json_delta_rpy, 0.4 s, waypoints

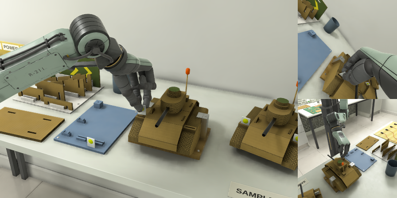R 319 -531 968, -4 -31 -95, 92 -38 8, 0, tips 19 46 148, 31 63 150, 8 64 150, -14 52 67. Camera -388 -559 1354, 88 1 -47, 2 -100 2

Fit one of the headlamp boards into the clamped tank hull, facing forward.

{"arm": {"position": {"x": 0.8, "y": 1.6, "z": -4.4}, "rotation": {"roll": -4.0, "pitch": 0.1, "yaw": -1.0}, "thumb": {"thumb_x": 1.0, "thumb_y": 11.9, "thumb_z": -4.0}, "index": {"index_x": -2.3, "index_y": -6.1, "index_z": -2.3}, "middle": {"middle_x": 0.1, "middle_y": -5.2, "middle_z": -2.0}, "ring": {"ring_x": 0.0, "ring_y": 0.1, "ring_z": 0.0}}}
